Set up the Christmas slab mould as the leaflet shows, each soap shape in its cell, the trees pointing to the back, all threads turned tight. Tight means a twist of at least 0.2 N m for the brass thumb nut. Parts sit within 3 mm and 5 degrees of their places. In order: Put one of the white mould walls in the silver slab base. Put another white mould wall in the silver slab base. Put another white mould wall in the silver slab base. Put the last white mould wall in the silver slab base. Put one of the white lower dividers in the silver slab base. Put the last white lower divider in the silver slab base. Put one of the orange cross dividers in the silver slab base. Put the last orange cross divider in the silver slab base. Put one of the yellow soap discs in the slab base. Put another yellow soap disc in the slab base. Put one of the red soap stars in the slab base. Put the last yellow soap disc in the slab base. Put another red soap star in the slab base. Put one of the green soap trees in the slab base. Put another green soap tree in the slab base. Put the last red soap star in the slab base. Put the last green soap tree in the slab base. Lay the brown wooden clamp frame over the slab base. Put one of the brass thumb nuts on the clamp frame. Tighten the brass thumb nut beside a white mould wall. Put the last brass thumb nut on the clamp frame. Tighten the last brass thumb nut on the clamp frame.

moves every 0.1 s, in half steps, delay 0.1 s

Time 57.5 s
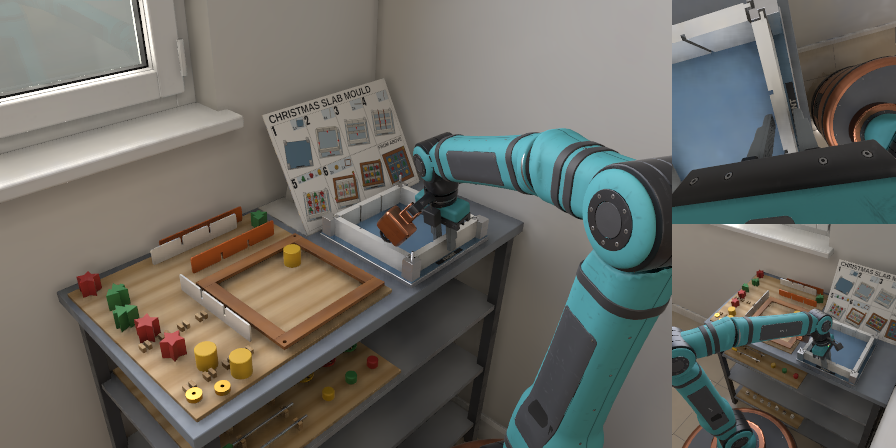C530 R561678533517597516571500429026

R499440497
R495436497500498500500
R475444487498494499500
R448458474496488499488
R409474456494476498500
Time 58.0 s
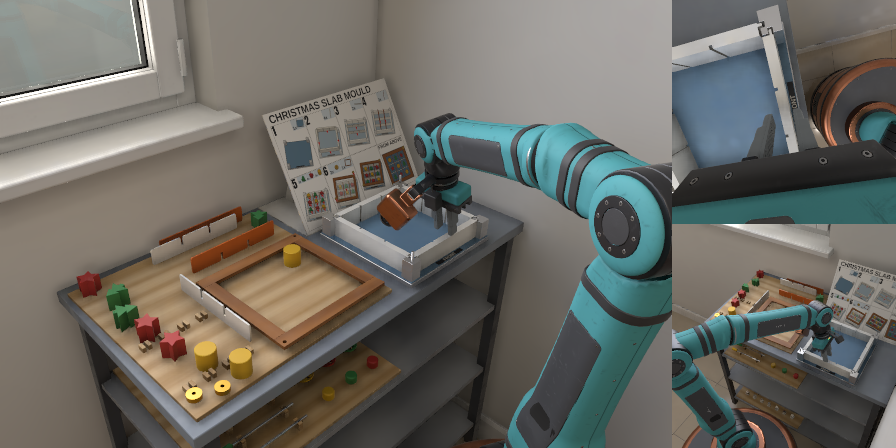C530 R560667533516597517571500430026

R382484443491466499500
R364490433488456499500
R356494430486448500500
R355498429486442500500
R352500430486438500500
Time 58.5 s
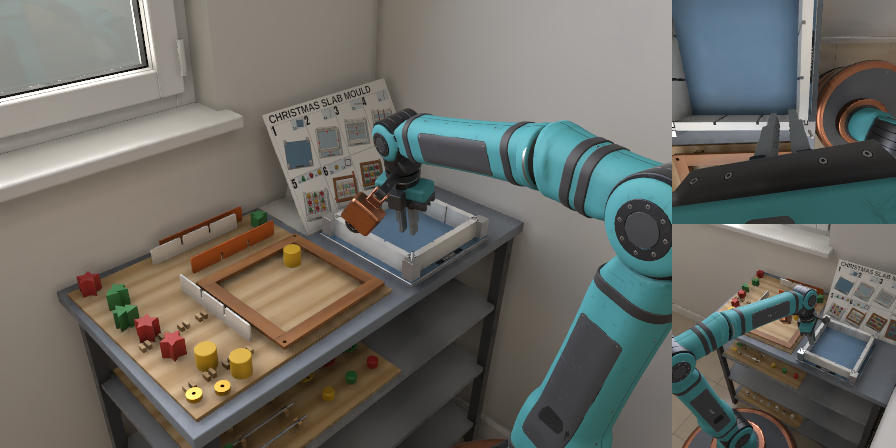C530 R536663521514598514586495450014

R352500430484434501500
R350500428483432503500
R352500430483428503500
R353500428485428504500
R353500428486428503500
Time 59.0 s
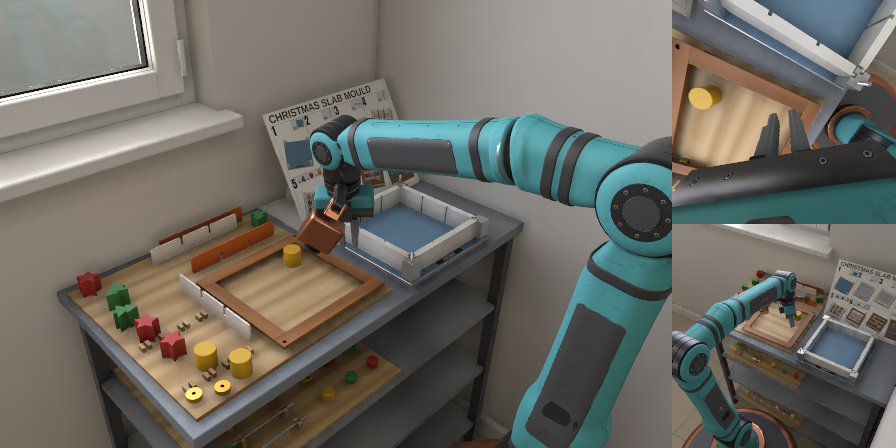C530 R505663507509599509600491496014

R350500428488430504500
R350500428488434504500
R352502430488436506500
R355502429491440506500
R356504430491446506500
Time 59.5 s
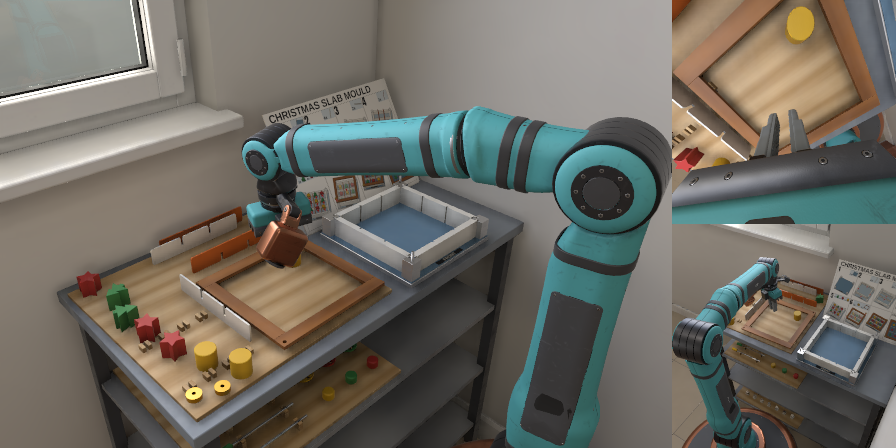C530 R473664492504600504589494545014

R367508435494456505500
R385512445494466505500
R416516459497478505500
R443516473498486503500
R471512485
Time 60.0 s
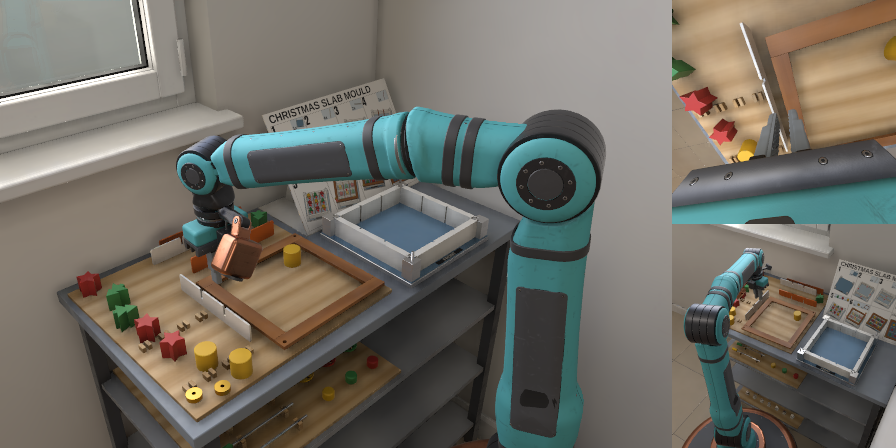C530 R447666479501600501571499571014

R489506495
hold
hold
hold
R501498498
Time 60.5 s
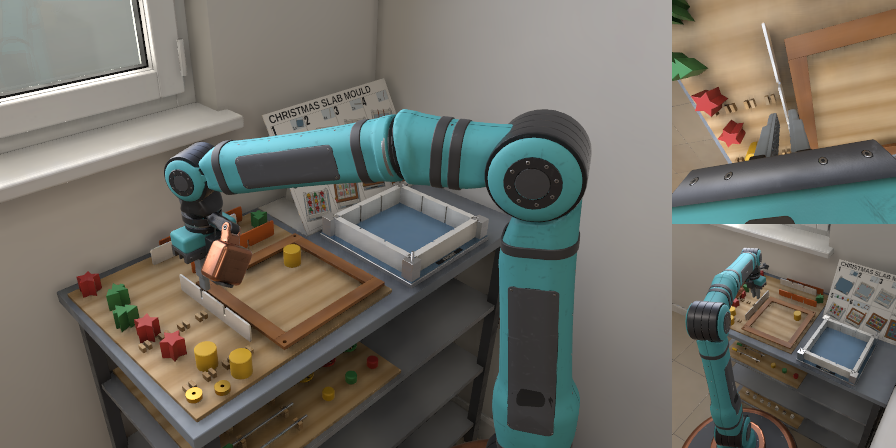C530 R443667478500600500569500573014

hold
hold
R501496498
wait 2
R502516501
R502536501
R502554501
R502560501
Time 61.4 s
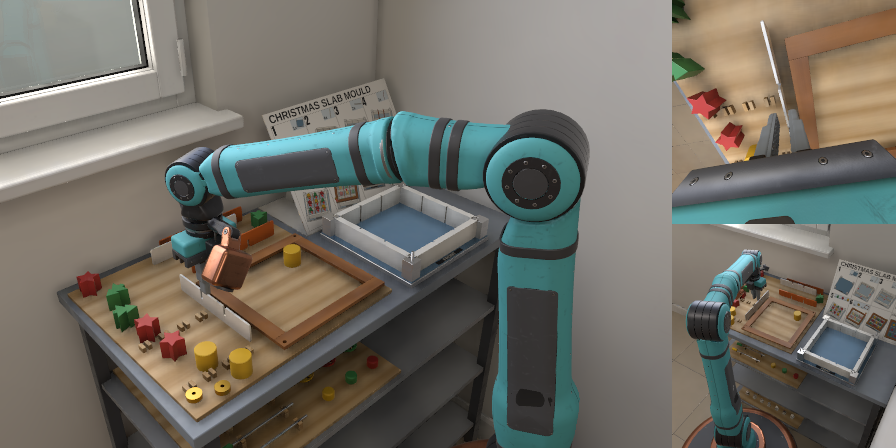C530 R443671478500600500569500573014

R502552501
R503540499
R501520498
hold
R501500498
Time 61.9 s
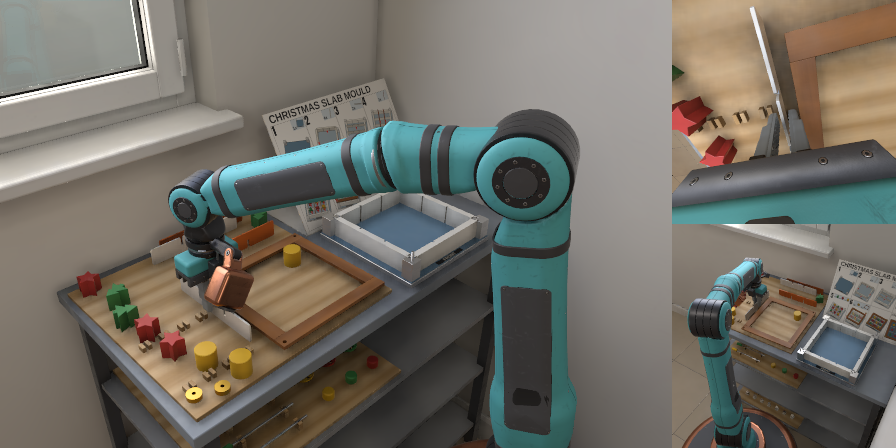C530 R443680478500600500569500573014

R503498499500500500485
hold
hold
R502498501
hold
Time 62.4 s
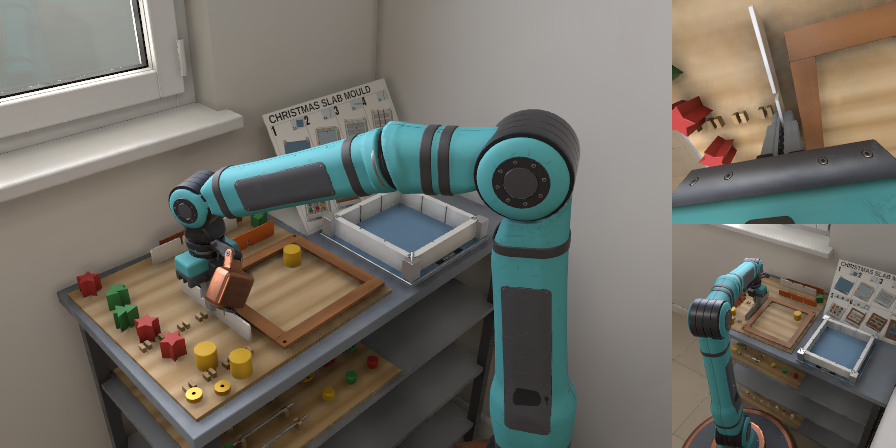C530 R443681478500600500569500573003

hold
hold
R503480499
R508460506500502500500
R525442520500512500500
R548436540500528500500
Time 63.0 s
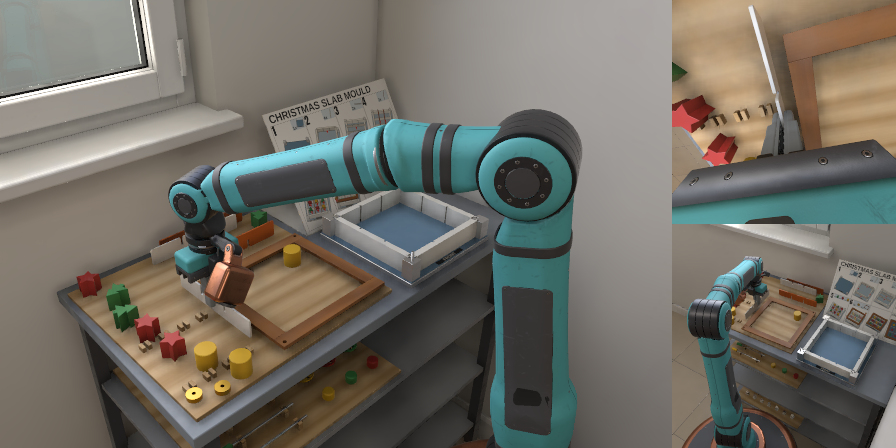C530 R443677479500600500569500572003

R576444567500550500500
R596454586500568500500
R610466595500584500500
R612476599500594500500
R612482599503600499500
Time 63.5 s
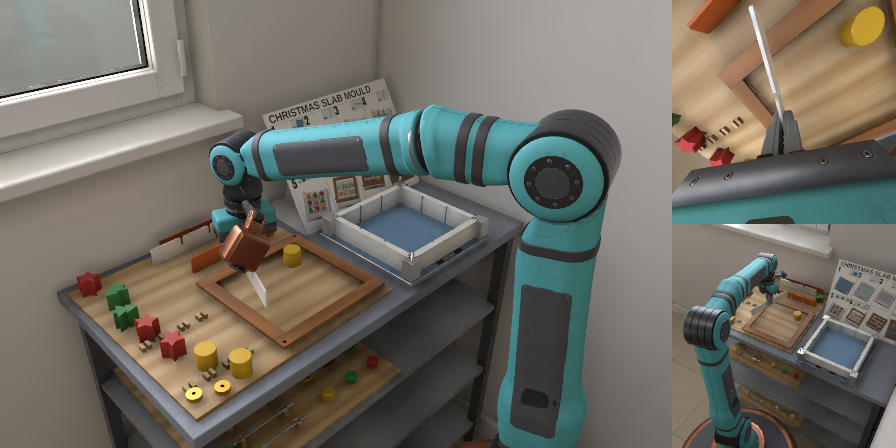C530 R461667494499600499593501537003

R610488598501602498500
R611488596501602498500
R612490599501600498500
R615490601503594499500
R617490602503586499500
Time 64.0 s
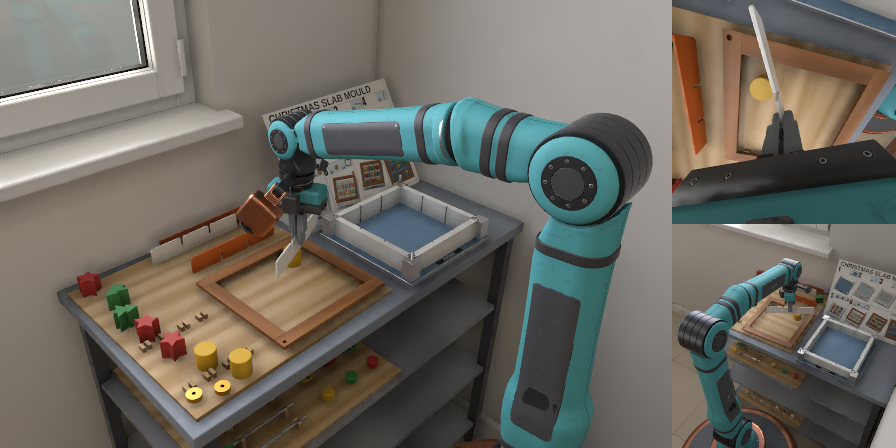C530 R484665515499600499593500464003

R617488602503568499500
R617488602501548498500
R615488604501526498500
R618490603
R617492602
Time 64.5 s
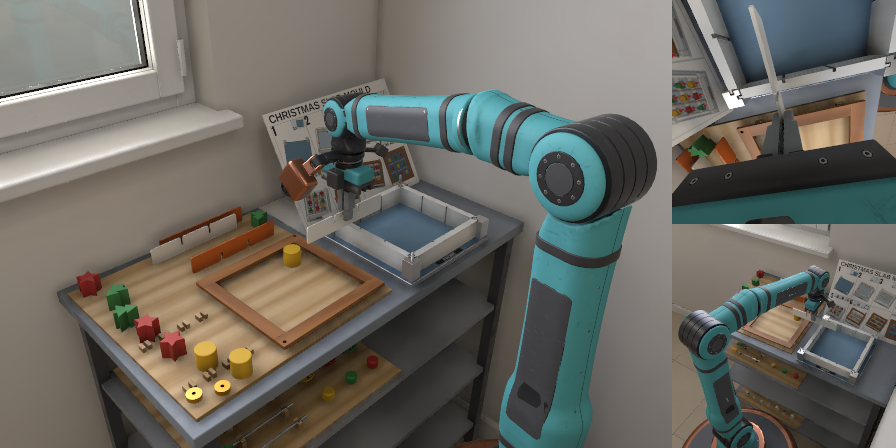C530 R508663537498600499571501429003

R615496601
R603502590
R589508578
R565516554
R543518537
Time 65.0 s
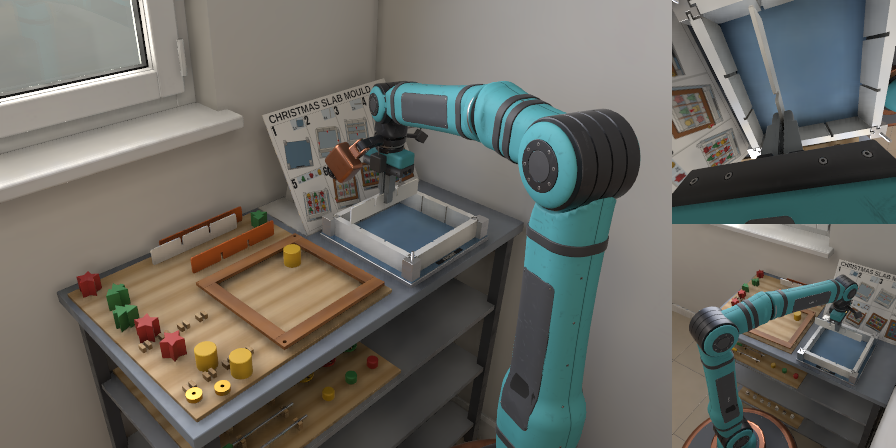C530 R530663557499600499570501429003

R522514518
hold
hold
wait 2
R499502497
R499506497501498498500
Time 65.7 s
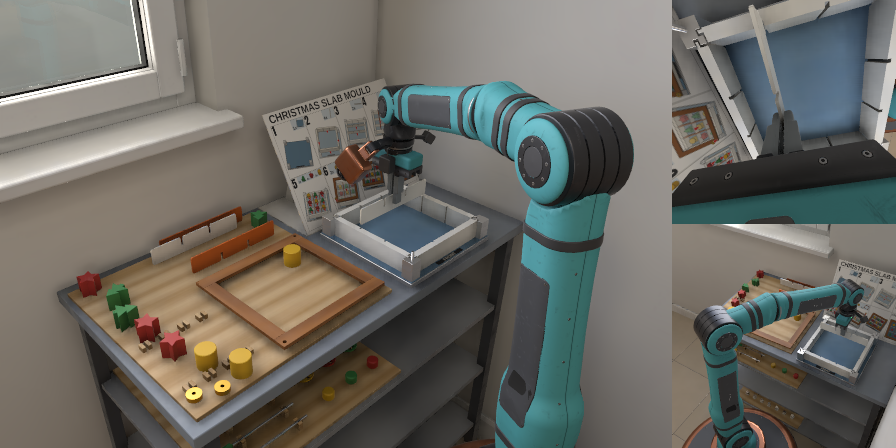C530 R534666560499600500571500429003

R499510497
R499512497
R501512498
R502512497
R502512497
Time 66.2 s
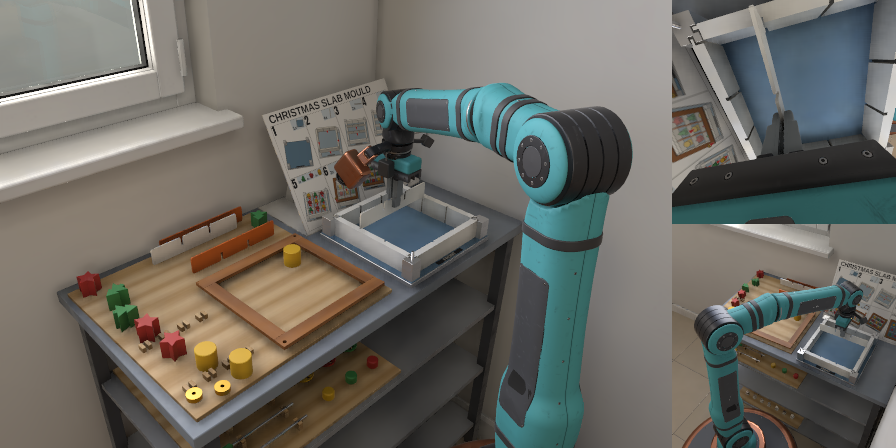C530 R534668560500600500571500430003

R501512496
R499512497
R501512498
R501510498
R501510498
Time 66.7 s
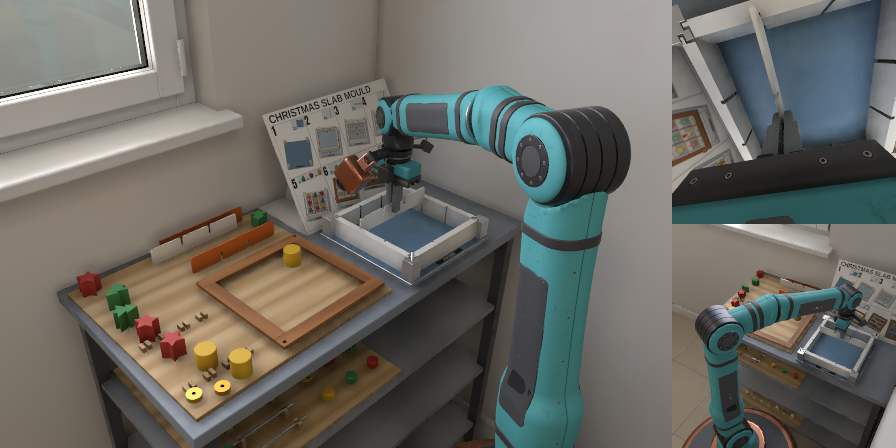C530 R534672560500600500571500430003

R501510498
R501512498
R501512498
R499512497
R501512496
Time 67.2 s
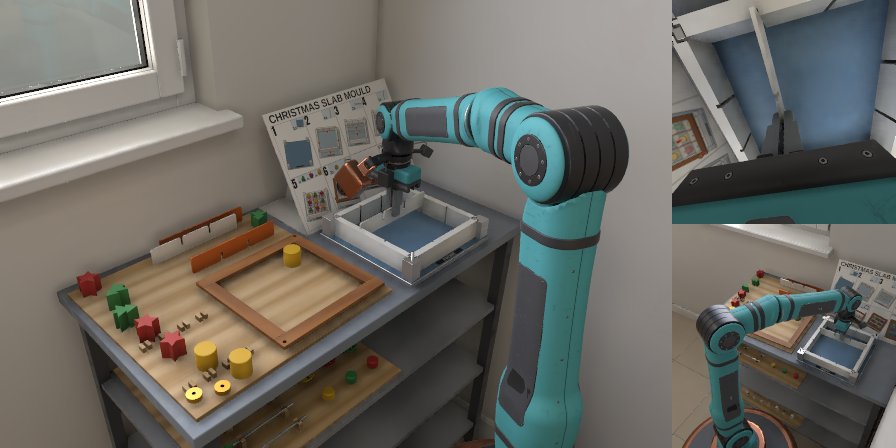C530 R534675560500600500571500430003

R501512496
R501512498
R501510498
R501510498
R501510498
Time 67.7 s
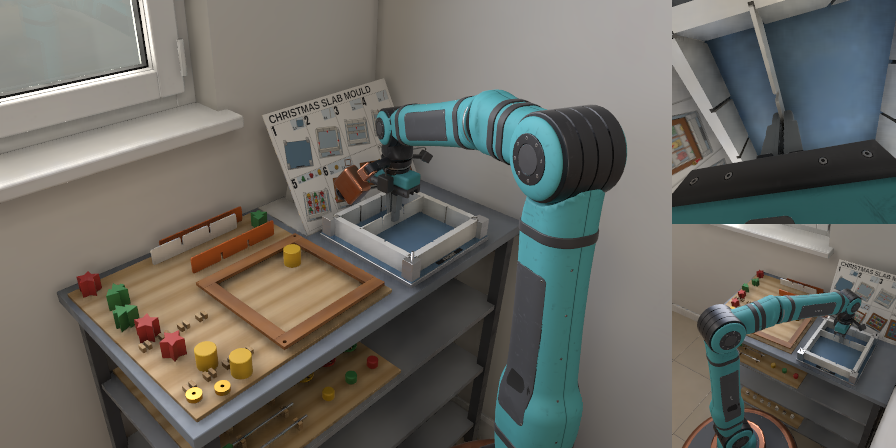C530 R534678560500600500571500430003

hold
hold
hold
R501500498500500500513
hold
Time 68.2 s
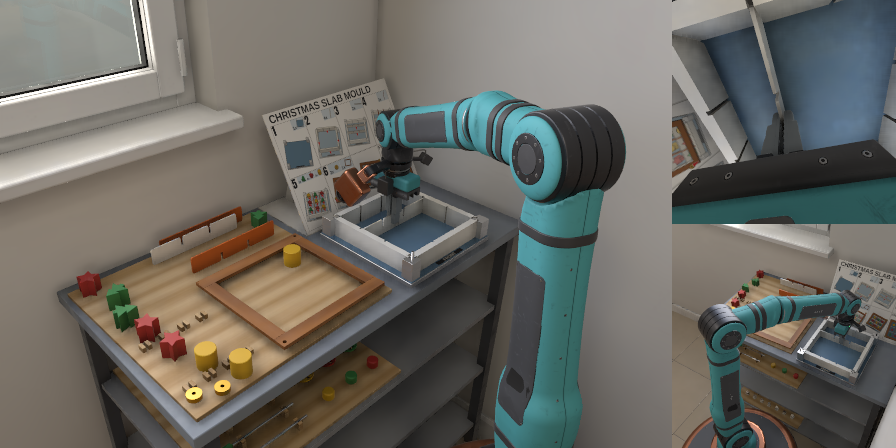C530 R534679560500600500571500430004

hold
hold
R502492497
R502476497
R501458498
R499438497
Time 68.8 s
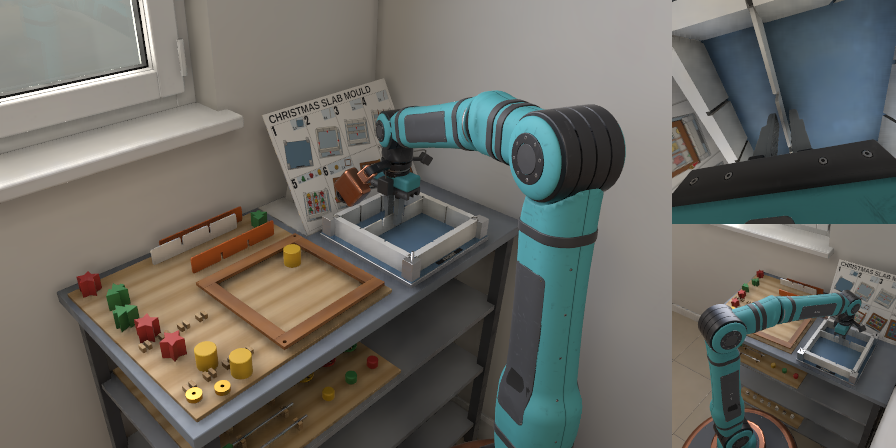C530 R534679560500600500571500430016

R495428497
R478428490502500501500
R454436483502500501507
R414452470503500502500
R380466459504500505500
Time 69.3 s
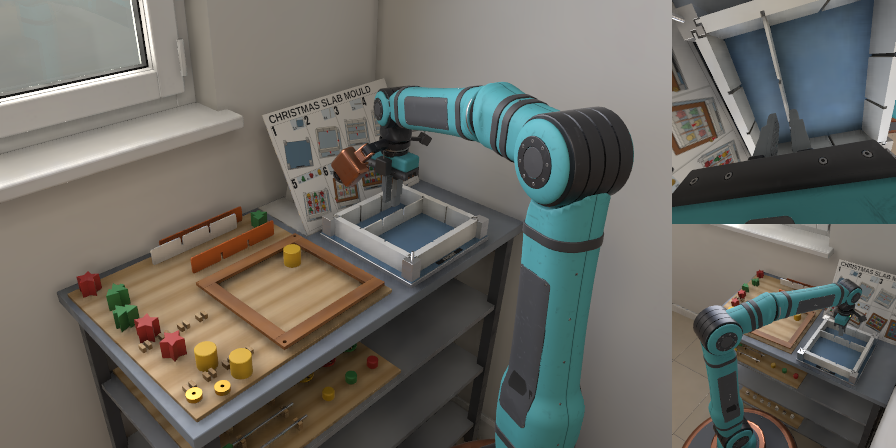C530 R531665559500600501571501430017

R354480451505500506500
R343490445507500507500
R340496446507498507500
R339498445508498510500
R340500446506498512500
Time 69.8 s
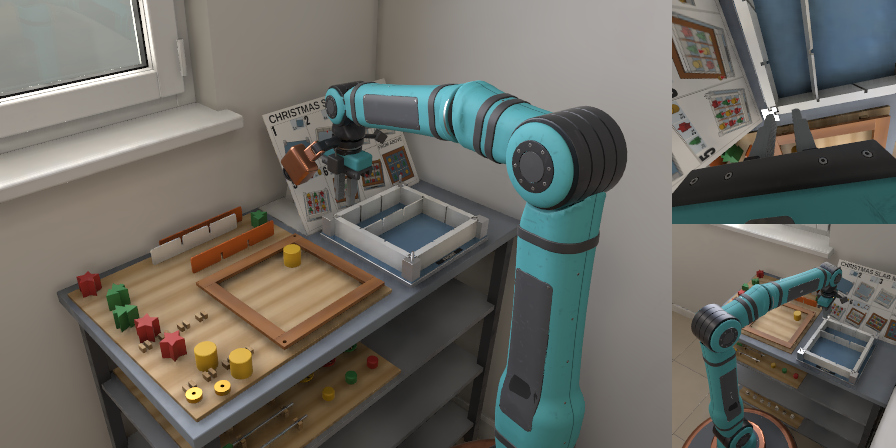C530 R502661550497600505571506430023

R340502446506498512500
R340500446509498511500
R339500445509498511500
R339500445509500511500
R339500445508498510500
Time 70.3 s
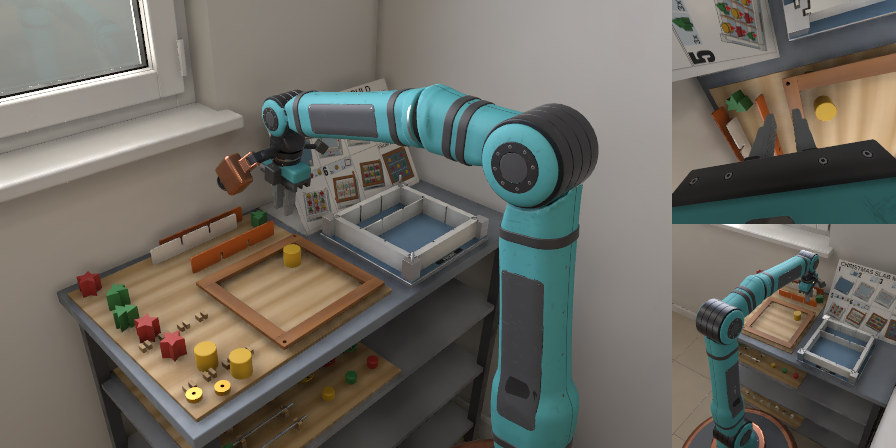C530 R468661539490599511571514431023

R340502446508498510500
R340502446508498510500
R340504446508498510500
R342504447508498510500
R353508452
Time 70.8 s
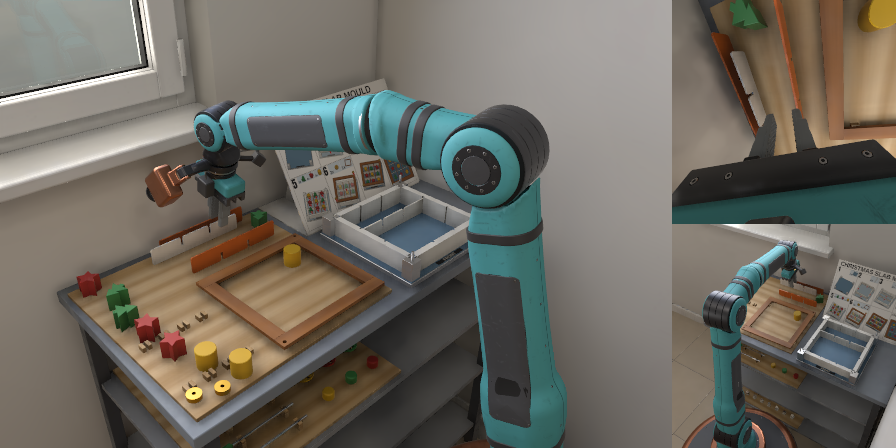C530 R434662527484597516571522433023

R372512460504500508500
R404516473
R436518483
R468512493
R486506495
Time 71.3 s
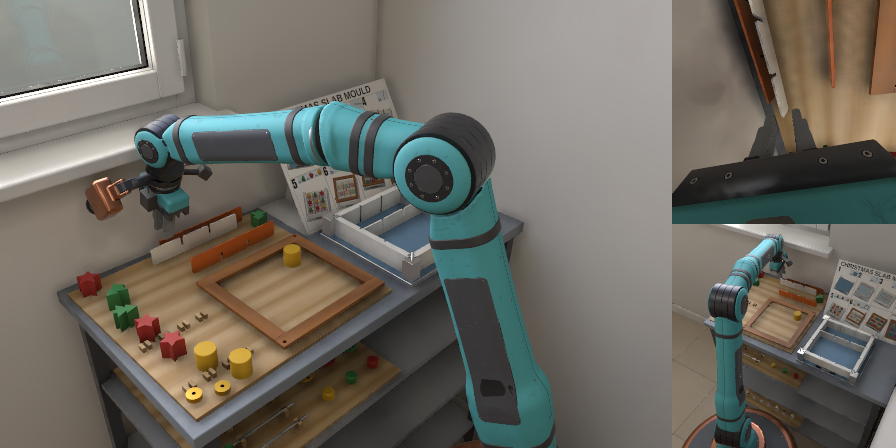C530 R408665520481596519570527434023

hold
hold
hold
R499518504
R496538509
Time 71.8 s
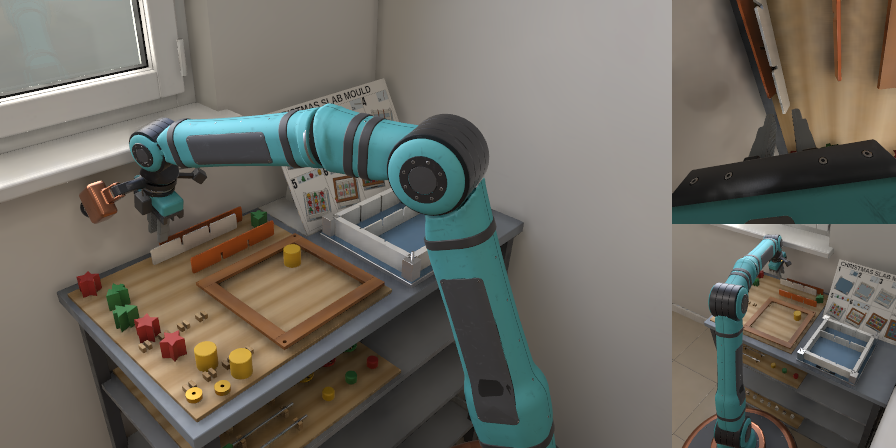C530 R406666519480596519570528434023

R493560514
R488566514
R490558510
R490544508500500500477
R495524504
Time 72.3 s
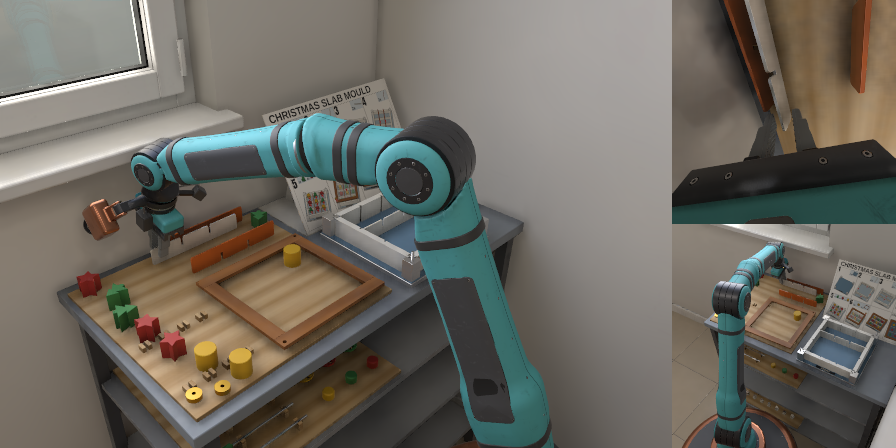C530 R404679522480596519570527434023

R498508503
hold
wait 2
R506482495
R511458491
R521426483
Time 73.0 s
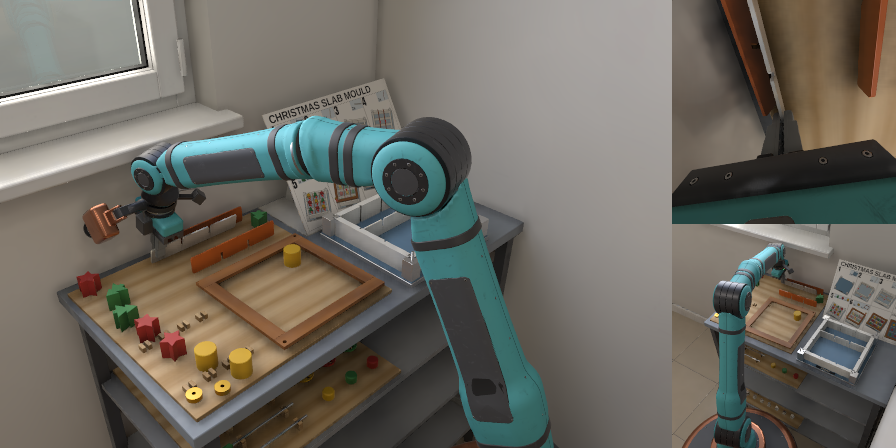C530 R404680523480596519570527434003

R535406481
R566412478
R600428479498500496500
R633450480496500495500
R655468480493500493500
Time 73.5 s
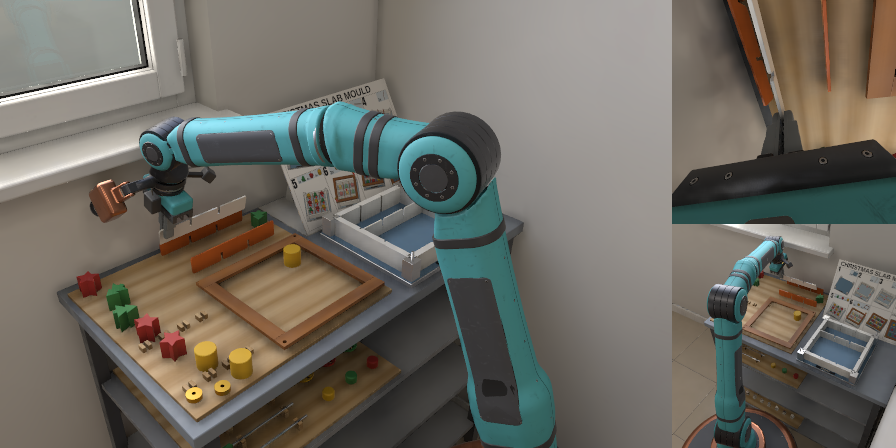C530 R413664519480596519570527434003

R665482483493502493500
R669490483492502490500
R672496487492502490500
R672498490491500489500
R673500495491500489500
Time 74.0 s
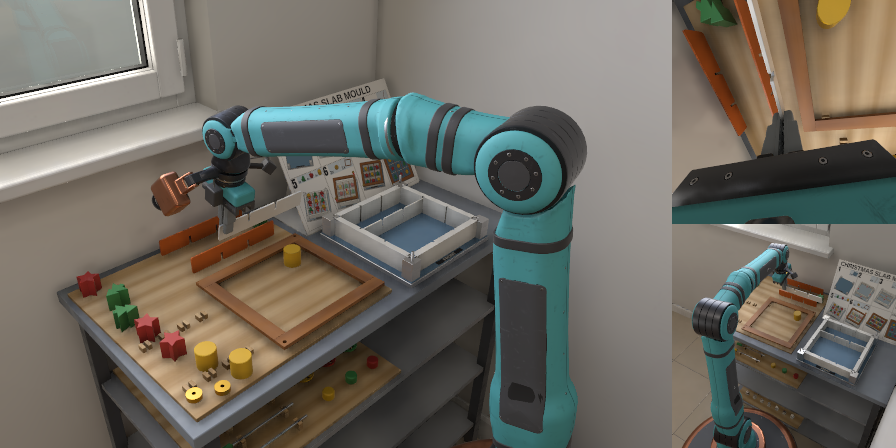C530 R447660516485598514571521432003

R673498500491502489500
R671498509491502489500
R671498516491502489500
R670498525491502489500
R668500535491502489500
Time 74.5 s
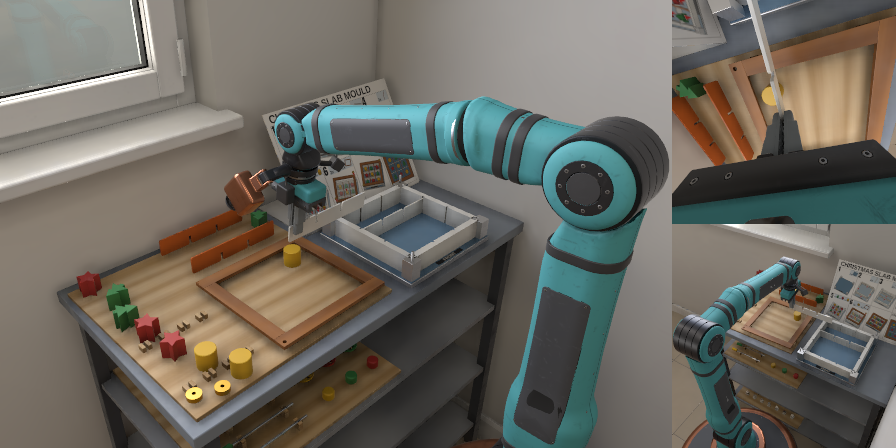C530 R483660516491599507571511431003

R664500545492502490500
R659504551492502490500
R647508550
R629514545496500492500
R594522533
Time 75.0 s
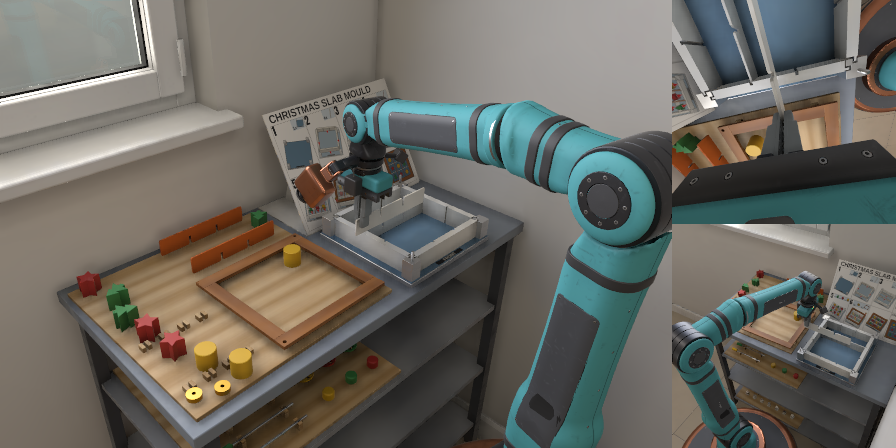C530 R517661525497600501571503430003

R560524522499500494500
R529518510
R514508505
hold
hold
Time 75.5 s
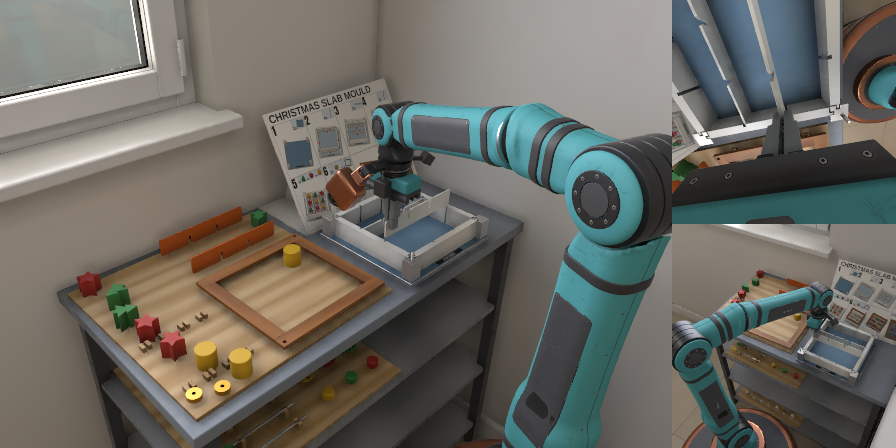C530 R530665530500600500571500430003

hold
R499498497
R499502497
R501506496
R501510496
R501512496
R499512497
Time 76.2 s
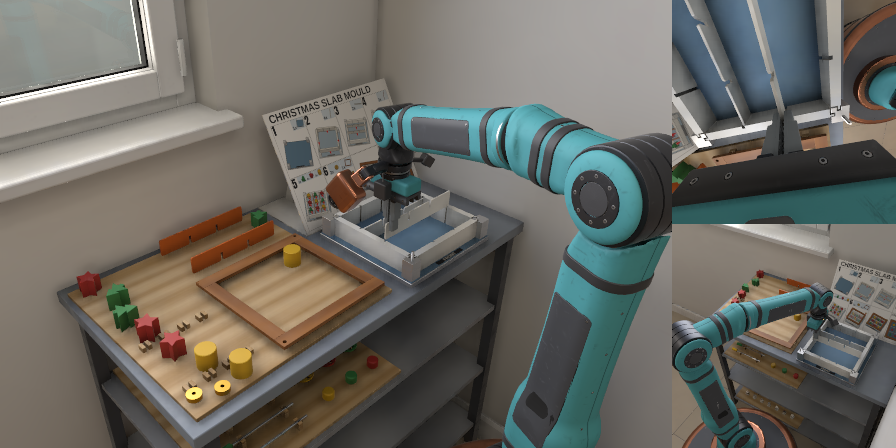C530 R530667530500600500571500430003

R501512498
R501512498
R501512498
R501512498
R501512498
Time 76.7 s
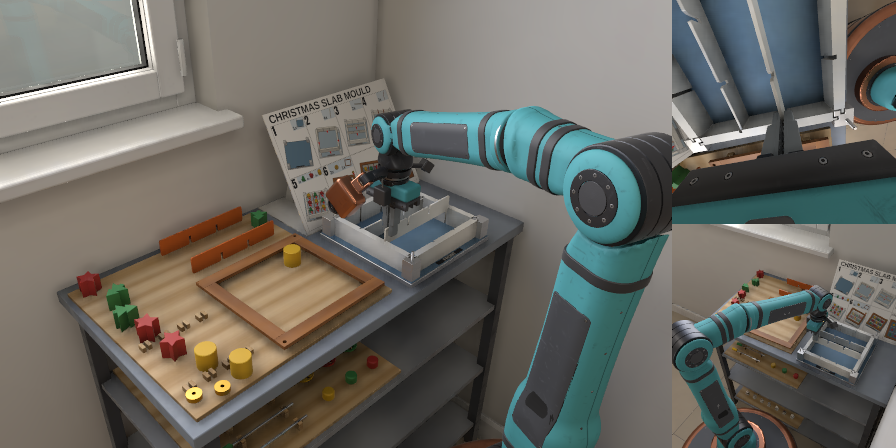C530 R530670530500600500571500430003

R501512498
R501512498
R501512498
R501512498
R501510498
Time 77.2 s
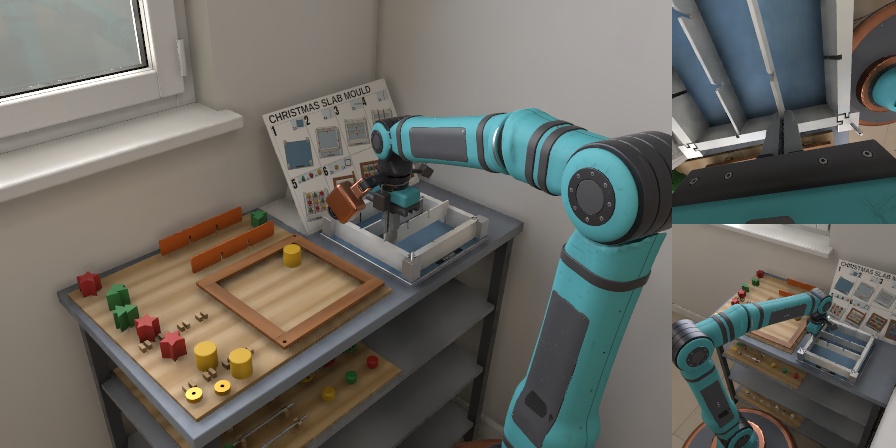C530 R530673530500600500571500430003

R501510498
R501512498
R501512498
R501512498
R501512498
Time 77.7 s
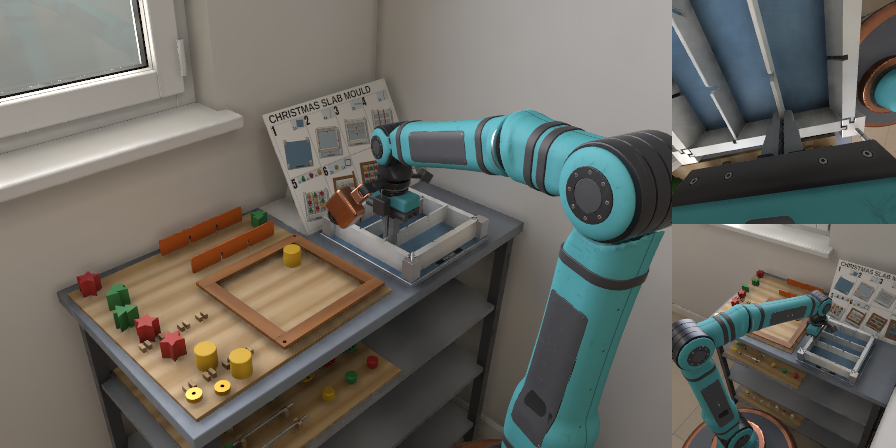C530 R530676530500600500571500430003

R501512498
R501512498
hold
hold
hold
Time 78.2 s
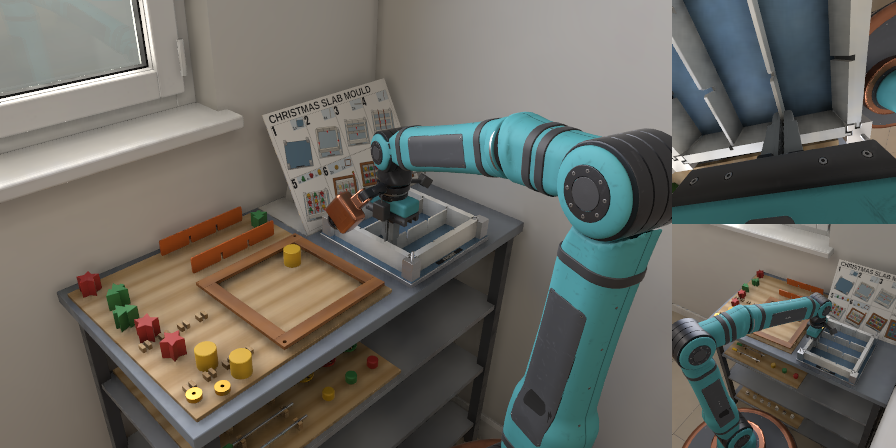C530 R530678530500600500571500430003

R501498498
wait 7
R501498498500500500510
hold
hold
hold
R501492498
R502478497
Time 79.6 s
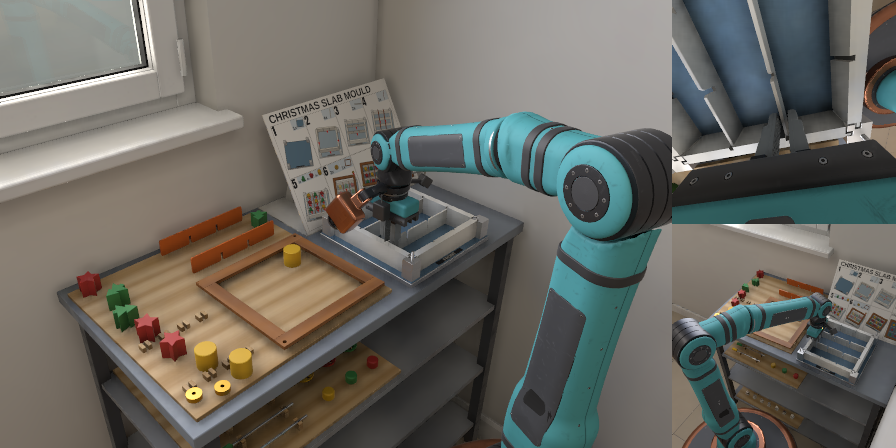C530 R530679530500600500571500430013

R502460497
R501444496
R494436498
R474442499
R447456500500500500507
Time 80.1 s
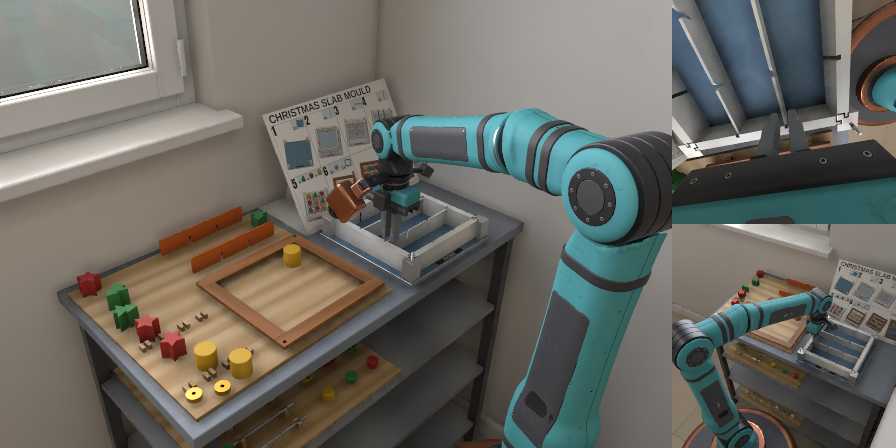C530 R530671530500600500571500430013

R408472500
R375482501
R352488503500498500500
R344492502
R341496502
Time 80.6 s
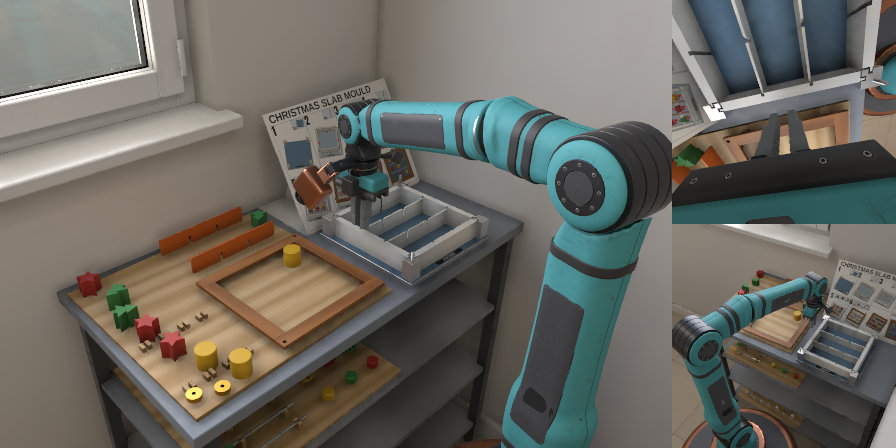C530 R511664531500600500571500430016

R341496502
R339498501501498503500
R339498501
R339502501
R344504502502498501500
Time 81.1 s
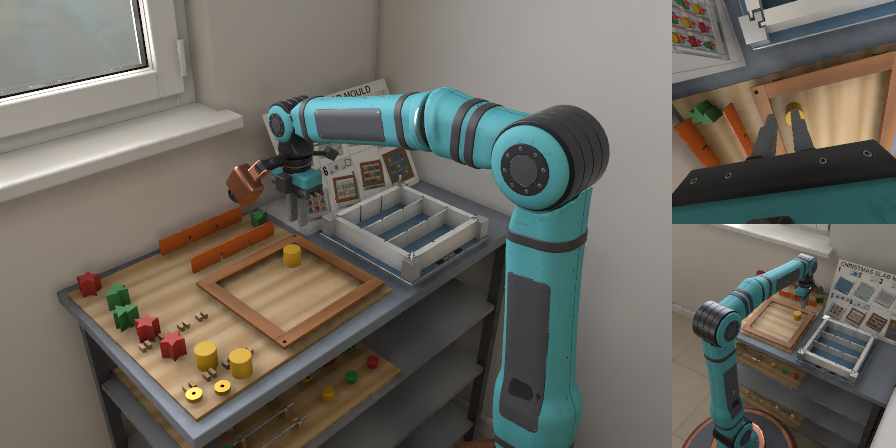C530 R477664532501600500572500431020

R358508502
R378510501
R412514500
R441514501
R471510500
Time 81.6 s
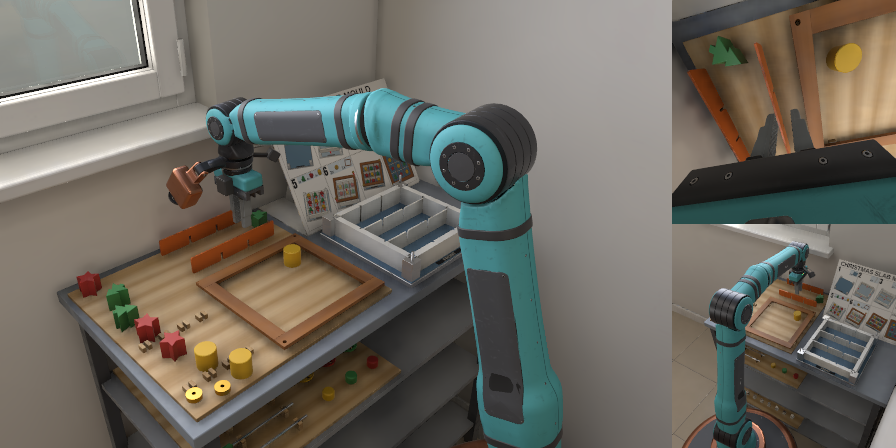C530 R448666532501600501573500431020

hold
hold
hold
R504516498499498502500
R504534498
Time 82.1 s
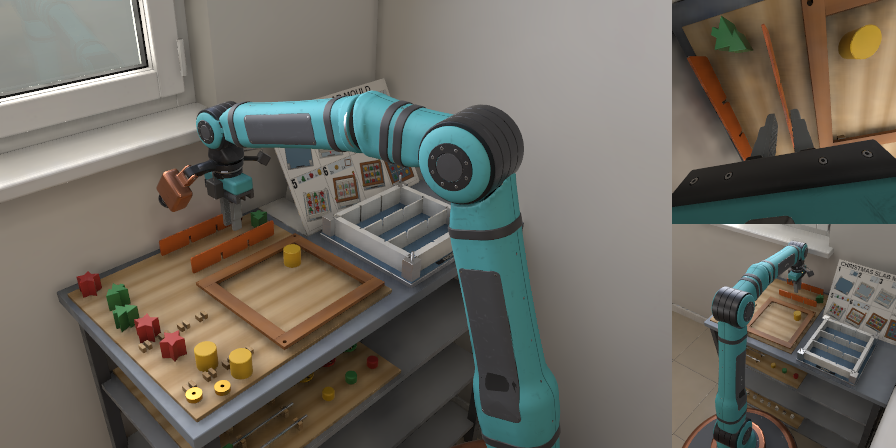C530 R444668532500600501573500431020

R504554498
R501556498
R501550498
R501538498
R501522498
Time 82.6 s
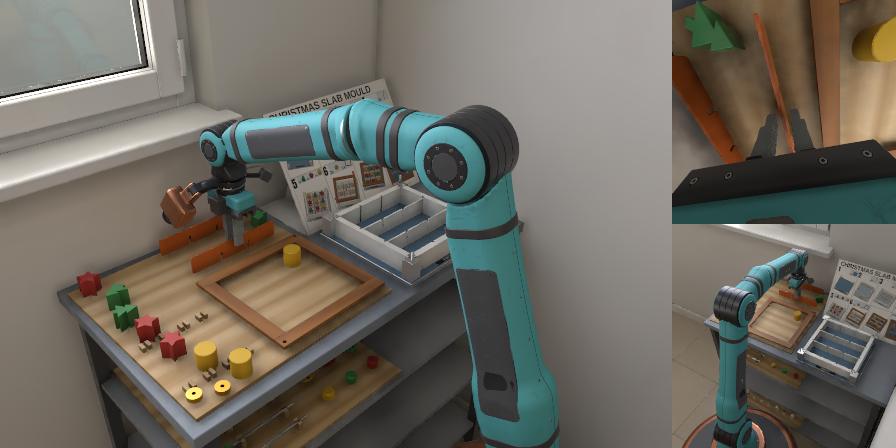C530 R444678532500600500573500432020

hold
hold
R501496498500500500480
hold
hold
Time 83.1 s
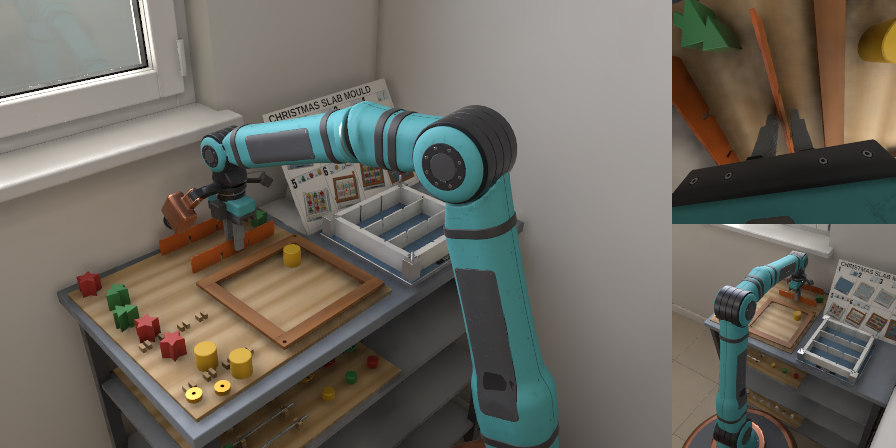C530 R444681532500600500573500432008

hold
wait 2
R502476497
R508454498500502500500
R534432504500512500500
R565424508500526500500
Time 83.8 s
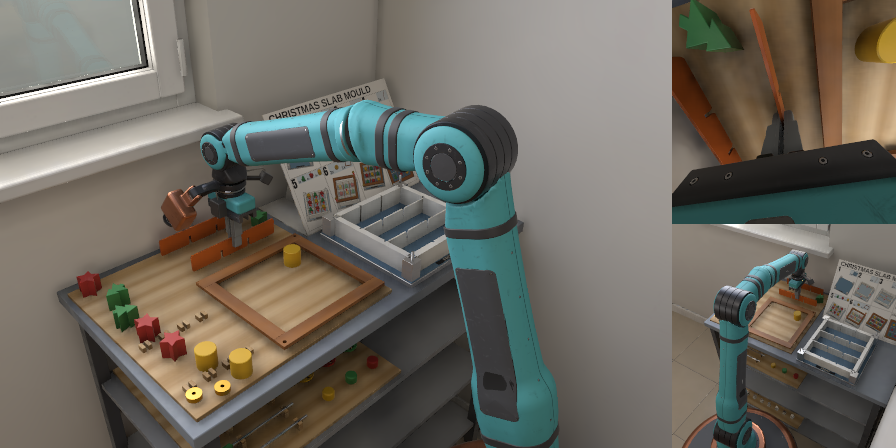C530 R444678532500600500573500432003

R605428514500546500500
R635440520500562500500
R657456523501578498500
R663470525501588498500
R666478524501596498500
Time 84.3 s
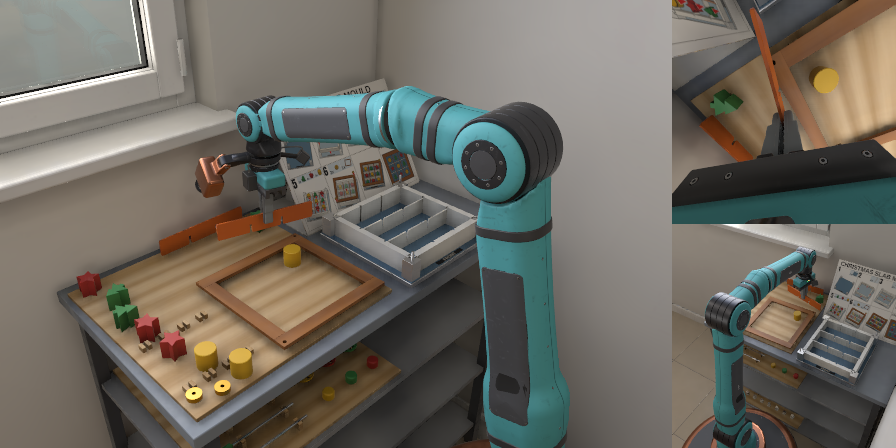C530 R466665536499600499546500411003

R666482524501600498500
R667484525501600498500
R667486525501598498500
R668490524501592498500
R666494524499586497500
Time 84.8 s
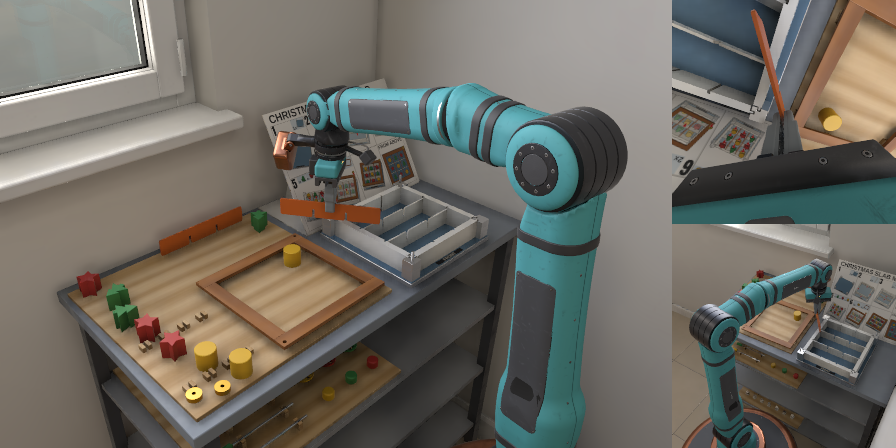C530 R501661542499600500476499403003

R652504522499570497500
R630514519499554497500
R593524513501534498500
R560528508501518498500
R529522503
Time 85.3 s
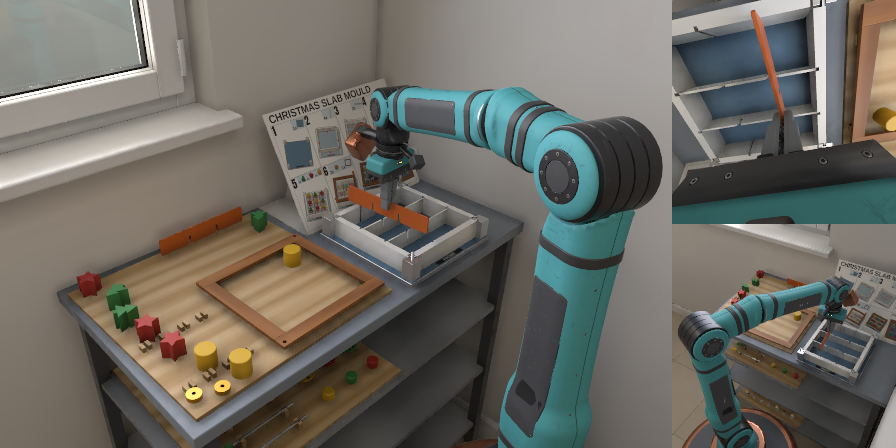C530 R531663546499600499432499427003

R512512501501502498500
hold
hold
hold
R499500497
R499504497
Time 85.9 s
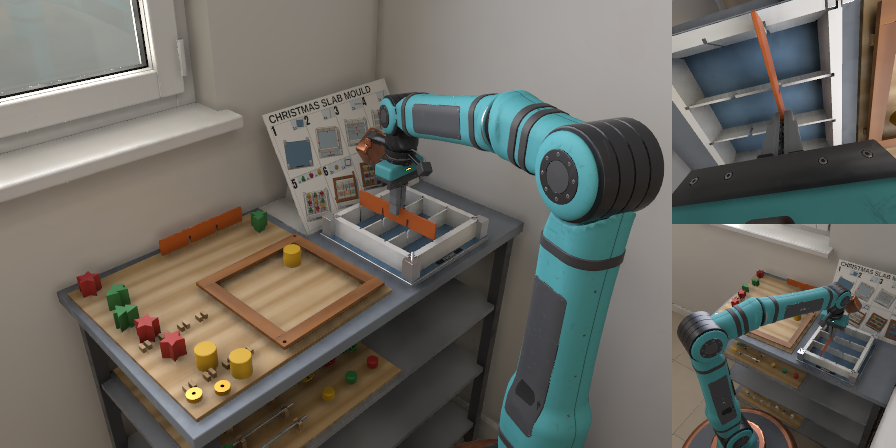C530 R534666547500600500430500429003

R499508497
R501510498
R501510498
R501510498
R501512498500500500500
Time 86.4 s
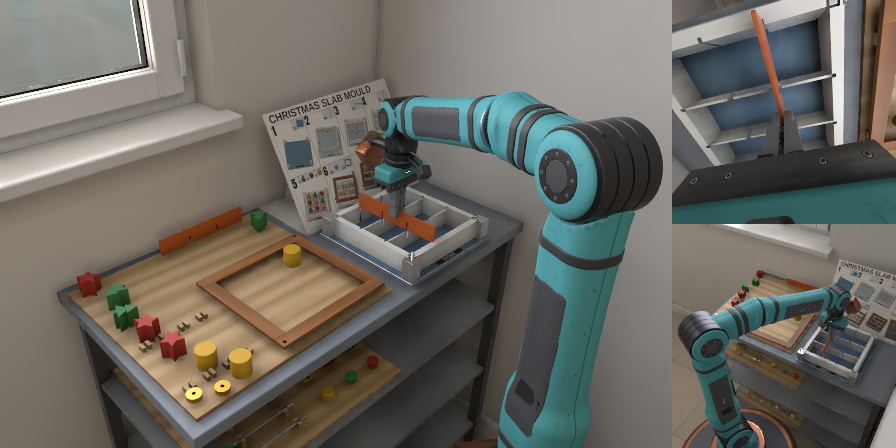C530 R534668547500600500429500429003

R501512498
R501512498
R501512498
R501512498
R501512498
